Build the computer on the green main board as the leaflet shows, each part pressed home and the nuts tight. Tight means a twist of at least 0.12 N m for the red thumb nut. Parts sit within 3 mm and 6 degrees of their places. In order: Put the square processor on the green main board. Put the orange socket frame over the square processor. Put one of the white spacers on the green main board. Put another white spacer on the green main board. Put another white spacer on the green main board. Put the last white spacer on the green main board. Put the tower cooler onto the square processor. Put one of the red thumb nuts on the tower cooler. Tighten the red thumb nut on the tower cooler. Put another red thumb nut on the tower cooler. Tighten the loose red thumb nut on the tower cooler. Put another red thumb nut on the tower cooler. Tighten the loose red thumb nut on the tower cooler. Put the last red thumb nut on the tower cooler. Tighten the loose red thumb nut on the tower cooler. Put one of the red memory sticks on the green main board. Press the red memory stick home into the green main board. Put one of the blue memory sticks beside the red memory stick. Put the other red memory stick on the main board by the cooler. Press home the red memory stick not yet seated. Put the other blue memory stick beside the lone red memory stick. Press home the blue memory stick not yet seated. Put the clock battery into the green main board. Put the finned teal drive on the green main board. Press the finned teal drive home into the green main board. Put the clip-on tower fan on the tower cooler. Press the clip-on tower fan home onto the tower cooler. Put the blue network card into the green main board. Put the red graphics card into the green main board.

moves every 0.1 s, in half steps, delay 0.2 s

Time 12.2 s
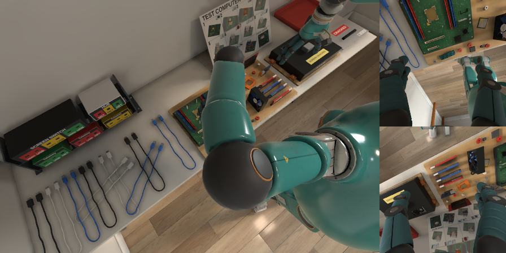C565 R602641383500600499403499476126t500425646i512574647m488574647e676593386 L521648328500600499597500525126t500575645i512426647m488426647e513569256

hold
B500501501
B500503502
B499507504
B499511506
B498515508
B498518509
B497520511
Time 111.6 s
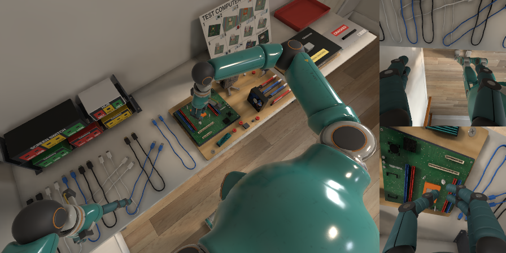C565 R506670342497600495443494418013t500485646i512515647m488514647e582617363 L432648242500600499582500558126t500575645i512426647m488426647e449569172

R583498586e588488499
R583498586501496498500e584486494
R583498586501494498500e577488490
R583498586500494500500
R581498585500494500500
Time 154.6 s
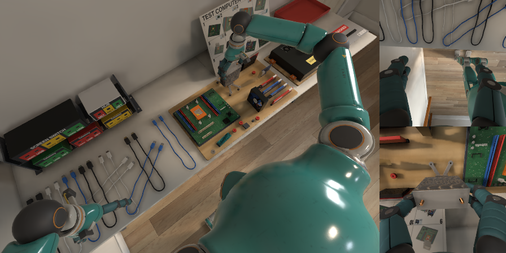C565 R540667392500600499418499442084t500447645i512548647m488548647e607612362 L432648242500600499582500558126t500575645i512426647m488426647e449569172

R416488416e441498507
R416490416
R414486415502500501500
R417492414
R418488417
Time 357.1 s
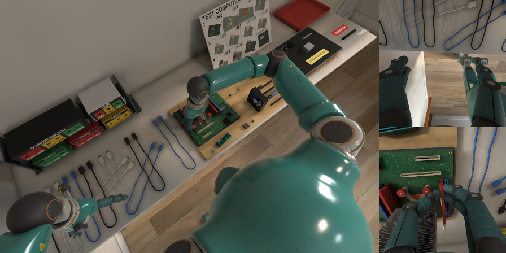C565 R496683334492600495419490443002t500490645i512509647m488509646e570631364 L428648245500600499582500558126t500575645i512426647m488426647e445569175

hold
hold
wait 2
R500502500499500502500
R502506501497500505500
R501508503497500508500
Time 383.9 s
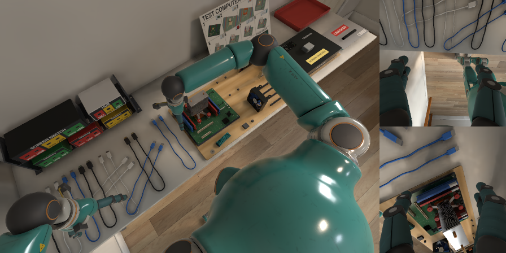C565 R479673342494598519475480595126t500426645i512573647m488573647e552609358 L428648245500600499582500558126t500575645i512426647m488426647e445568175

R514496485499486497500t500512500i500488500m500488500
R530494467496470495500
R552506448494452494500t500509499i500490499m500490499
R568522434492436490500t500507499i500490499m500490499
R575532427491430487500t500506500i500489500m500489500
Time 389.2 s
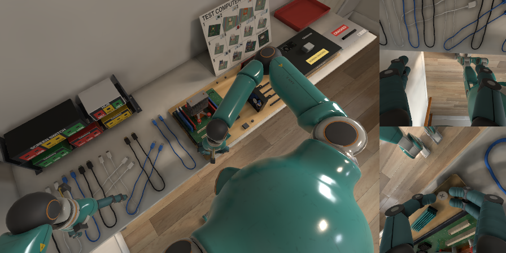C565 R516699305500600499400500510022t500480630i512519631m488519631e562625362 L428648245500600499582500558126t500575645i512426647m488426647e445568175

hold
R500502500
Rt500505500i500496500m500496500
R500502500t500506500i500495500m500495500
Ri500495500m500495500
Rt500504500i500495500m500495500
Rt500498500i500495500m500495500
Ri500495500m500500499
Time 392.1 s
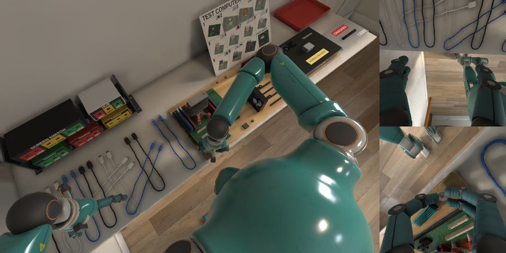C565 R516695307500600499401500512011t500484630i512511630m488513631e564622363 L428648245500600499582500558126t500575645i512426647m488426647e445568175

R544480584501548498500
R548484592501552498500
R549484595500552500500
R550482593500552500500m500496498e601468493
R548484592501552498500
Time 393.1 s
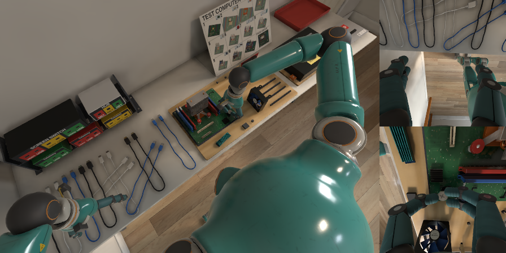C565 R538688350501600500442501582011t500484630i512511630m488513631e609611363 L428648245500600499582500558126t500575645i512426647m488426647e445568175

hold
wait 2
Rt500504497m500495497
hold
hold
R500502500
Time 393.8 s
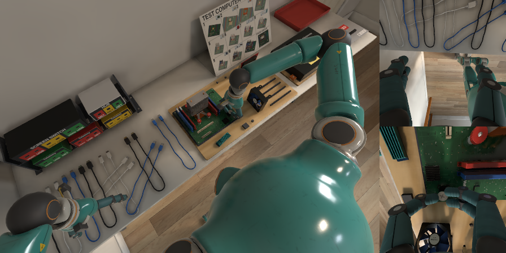C565 R538691350501600500442501582011t500484630i512511630m488513631e609613364 L428648245500600499582500558126t500575645i512426647m488426647e445568175

R497506501
R497510501499502502500
R497512501
R499510502
R499508502
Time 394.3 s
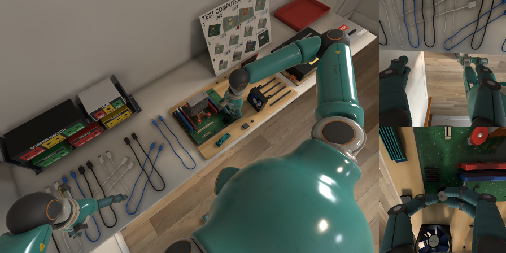C565 R538692350500600499443501582011t500484630i512511630m488513631e609614364 L428648245500600499582500558126t500575645i512426647m488426647e445568175

R500506500
R500504500
R500506500
R500508500
R498508499
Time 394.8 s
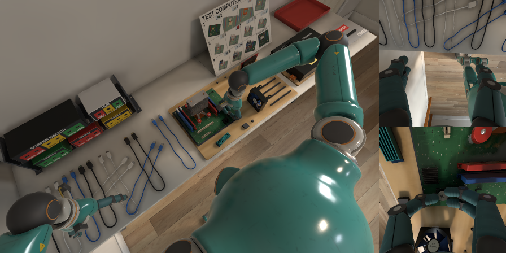C565 R538694350500600499443501582011t500484630i512511630m488513631e608615364 L428648245500600499582500558126t500575645i512426647m488426647e445568175

R500504500
R500500500
hold
hold
hold
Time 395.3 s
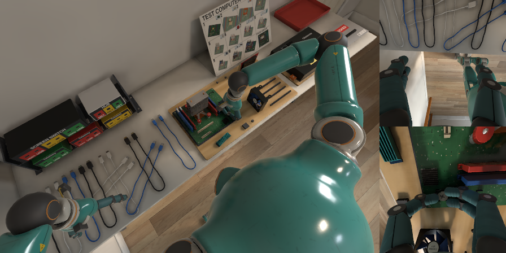C565 R538695350500600499443501582011t500484630i512511630m488513630e608615364 L428648245500600499582500558126t500575645i512426647m488426647e445568175

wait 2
Rt500502499m500497498
Rt500501500i500499500m500499500
Rt500499500i500501500m500501500
Rt500497500i500503500m500503500
Rt500495500i500505500m500505500
Rt500496500i500506500
Ri500505500
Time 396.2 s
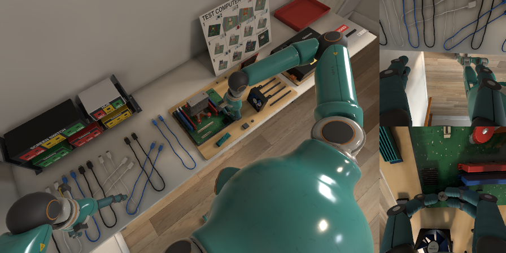C565 R538695350500600499443501582016t500482630i512513630m488516631e608615364 L428648245500600499582500558126t500575645i512426647m488426647e445568175

hold
Rt500501500
Rt500501500
R500498500
R500494500
R500490500
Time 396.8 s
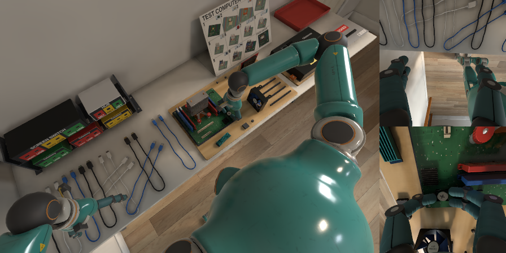C565 R538695350500600499443501582021t500480630i512518631m488518631e608615364 L428648245500600499582500558126t500575645i512426647m488426647e445568175

R500490500
R500490500t500505500i500495500m500495500
R502492501
Ri500495500m500495500
Rt500503500i500495500m500495500
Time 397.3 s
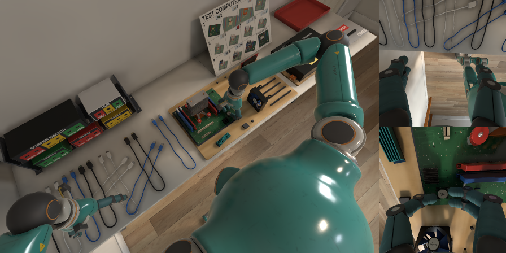C565 R538693350500600499443500582017t500483630i512516631m488517631e609614364 L428648245500600499582500558126t500575645i512426647m488426647e445568175

R500502500t500503500i500496500m500496500
Rt500503500
Rt500502498i500497499m500497499
Rt500501500i500499500m500499500
Rt500502499i500498499m500497499
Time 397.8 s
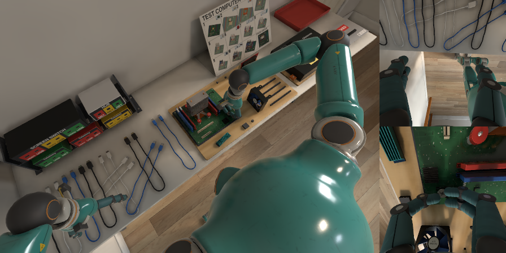C565 R538693350500600499443501582004t500488629i512509630m488510630e609614364 L428648245500600499582500558126t500575645i512426647m488426647e445568175

Rt500501501i500501500m500501500
Rm500501500
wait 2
R499504502
R499508502
R500514500
R500518500
R500516500
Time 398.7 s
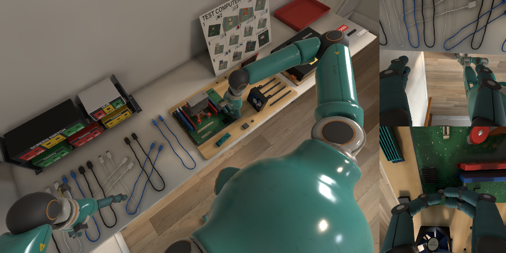C565 R538694350500600499443501582004t500489630i512510630m488510630e608615364 L428648245500600499582500558126t500575645i512426647m488426647e445568175

R500518500
Ri500500501m500500501
Rt500501500i500500501m500500501
Rt500504499i500497500m500497500
Rt500507497i500495498m500495498
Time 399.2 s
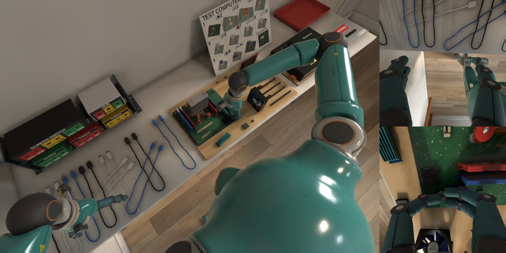C565 R538695350500600499443500582004t500489628i512510629m488510629e608615364 L428648245500600499582500558126t500575645i512426647m488426647e445568175

Rt500507497i500495498m500495498
Rt500504499
R504506498t500501501i500499501m500499501
R504494498t500497502i500502502m500501502
R504480498t500491504i500506503m500506503
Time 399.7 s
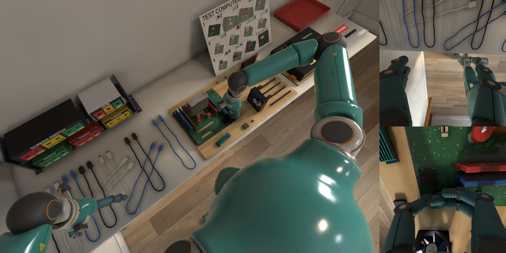C565 R537696351499600500443500582000t500496625i512506627m488506627e608616364 L428648245500600499582500558126t500575645i512426647m488426647e445568175

R500464500t500488504i500509503m500509503
R500458500i500508502m500509502
R500472500
Rt500498500
R500500500m500501500
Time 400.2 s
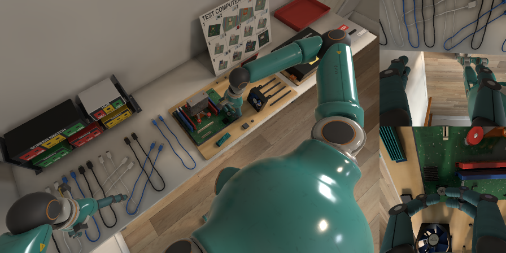C565 R538689350500600499443500582013t500484630i512514630m488515630e610612363 L428648245500600499582500558126t500575645i512426647m488426647e445568175

R500500500
Ri500501500
Rt500493507i500507506m500506506
Rt500476516i500524516m500524516
Rt500457517i500539517m500539517
Rt500452510i500546510m500546510
Rt500464501
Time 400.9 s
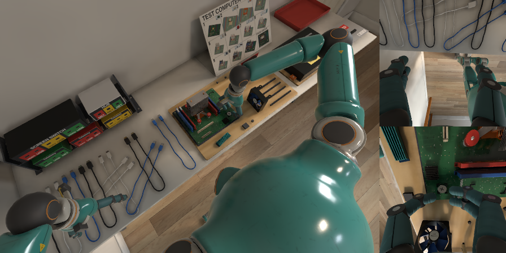C565 R538688350500600499443501582043t500469641i512530642m488530642e609612363 L428648245500600499582500558126t500575645i512426647m488426647e445568175

Rt500481497i500522498m500522498
Ri500510498m500510498
hold
R500494500t500504499i500497499m500497499
R499466494t500512500i500489500m500489500
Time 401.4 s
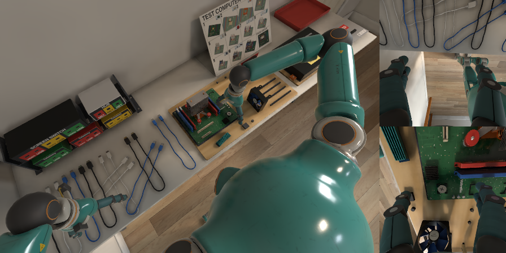C565 R538688350500600499443501582126t500426646i512573647m488573647e609612363 L428648245500600499582500558126t500575645i512426647m488426647e445568175

R496440488500494500500t500513500m500489500
R493452474502462501500t500511500i500490500m500489500
R490478460500430500500t500507499i500490499m500490499e483490504
R486496451500416500500t500505499i500490499m500490499e468494506
R483500444501412498500t500504500i500490500m500490500
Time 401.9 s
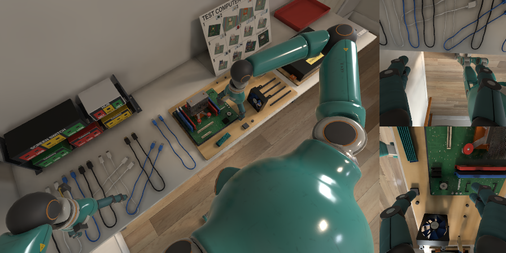C565 R537679346499600500428500570103t500440646i512561647m488560647e608608363 L428648245500600499582500558126t500575645i512426647m488426647e445568175

R484504443501412498500t500506500i500495500m500495500
R483502444500412500500t500507500i500495500m500496500
R483504444500412500500t500507501i500492500m500492500
R484504443500412500500t500499500i500498500m500498500
R484504443500412500500t500501500
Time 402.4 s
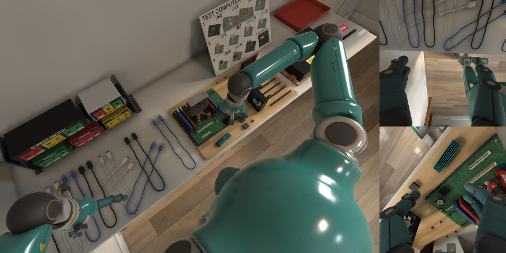C565 R532679331500600500400500495083t500449645i512549647m488549646e597610366 L428648245500600499582500558126t500575645i512426647m488426647e445568175

R486504448501418498500e446504503
R491514466501446498500m500502500e461506501
R495520485500476500500
R499516494t500501500
hold
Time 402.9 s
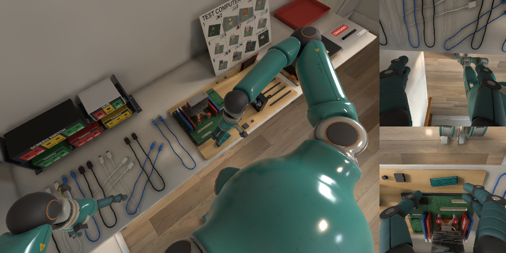C565 R529681319500600501424500435080t500450645i512547647m488547647e586612366 L428648245500600499582500558126t500575645i512426647m488426647e445568175

hold
hold
hold
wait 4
R499522502498500499500
R499546502497500498500
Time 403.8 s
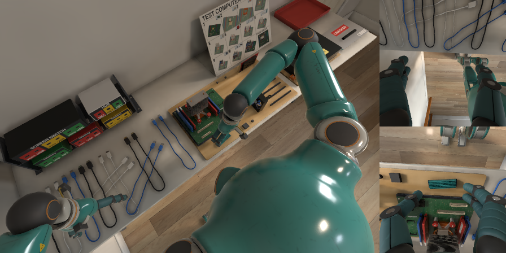C565 R529683319500600500425500434080t500451645i512547647m488548647e586613366 L428648245500600499582500558126t500575645i512426647m488426647e445568175

R500554500
R500548500
R500532500
R500516500
hold
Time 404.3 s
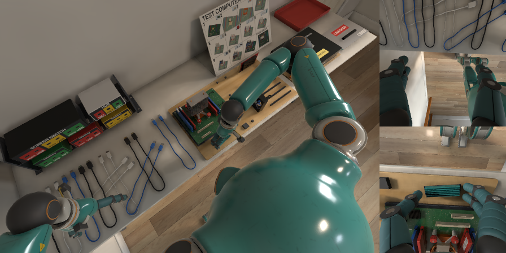C565 R529694319501600499425500434080t500451645i512547647m488548647e585621366 L428648245500600499582500558126t500575645i512426647m488426647e445568175

hold
Rt500504500i500496500m500496500
Rt500505500i500495500m500495500
Rm500495500
Rt500503500i500495500m500495500
Rt500502500i500495500m500495500
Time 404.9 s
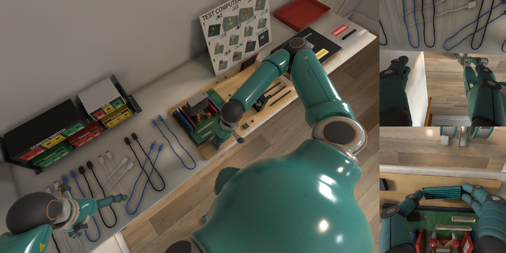C565 R529695319501600499425500434073t500454645i512544647m488545647e585622366 L428648245500600499582500558126t500575645i512426647m488426647e445568175

Rt500499500i500495500m500495500
Rt500503500i500499500m500499500
Rt500509500i500496500m500496500
Rt500515499i500493499m500492499
Rt500515498i500491499m500491499
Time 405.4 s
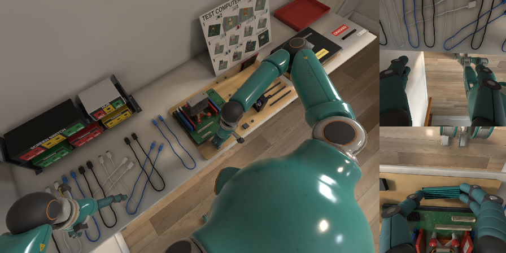C565 R529695319501600499425500434069t500455646i512541647m488541647e585621366 L428648245500600499582500558126t500575645i512426647m488426647e445568175

Rt500515498i500489499m500489499
Ri500488499m500488499
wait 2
R500496500
R502492501
R501486503
R501478503
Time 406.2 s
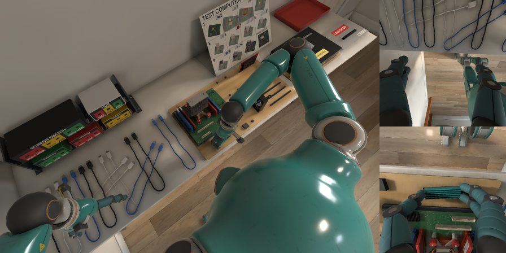C565 R529695319501600499425500434067t500457645i512541647m488541647e585621366 L428648245500600499582500558126t500575645i512426647m488426647e445568175

R500454504
R499434516500492500500
R499444549500464500500
R500468583499436497500
R498482603501420498500
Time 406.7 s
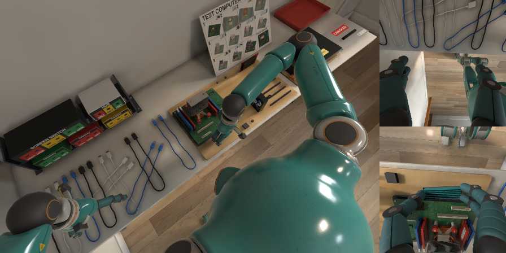C565 R529683322500600499429500430067t500457645i512541647m488541647e590613366 L428648245500600499582500558126t500575645i512426647m488426647e445568175

R498488608500418500500
R500490609500418500500e535486494
R500490609500416500500
R500490612502414501500
R499490613502414501500
